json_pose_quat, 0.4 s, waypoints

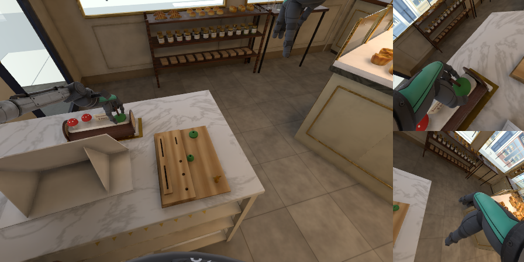R 589 -154 440, 0 0 -100, 100 0 0, 96, tips 15 -12 123, 21 106 124, 4 106 125, -13 107 122, -28 104 102. L 614 417 94, -2 -16 -99, -100 5 1, 33, tips 16 -14 124, 15 -79 125, 6 -44 68, -10 -41 61, -21 -40 55. Base. Camera 81 10 626, 67 8 -74, 12 -99 0
{"right": {"position": [0.589, -0.154, 0.440], "rotation": [0.000, 0.707, 0.708, 0.001], "gripper": 0.096, "thumb": [0.015, -0.012, 0.123], "index": [0.021, 0.106, 0.124], "middle": [0.004, 0.106, 0.125], "ring": [-0.013, 0.107, 0.122], "little": [-0.028, 0.104, 0.102]}, "left": {"position": [0.614, 0.417, 0.094], "rotation": [0.062, 0.688, -0.721, 0.054], "gripper": 0.033, "thumb": [0.016, -0.014, 0.124], "index": [0.015, -0.079, 0.125], "middle": [0.006, -0.044, 0.068], "ring": [-0.010, -0.041, 0.061], "little": [-0.021, -0.040, 0.055]}, "base": [0.000, 0.000, 0.000]}

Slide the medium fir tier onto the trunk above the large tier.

{"right": {"position": [0.588, -0.154, 0.441]}, "left": {"gripper": 0.042, "thumb": [0.015, -0.008, 0.124], "index": [0.015, -0.085, 0.125], "middle": [0.006, -0.044, 0.072], "ring": [-0.010, -0.041, 0.063], "little": [-0.021, -0.040, 0.057]}}
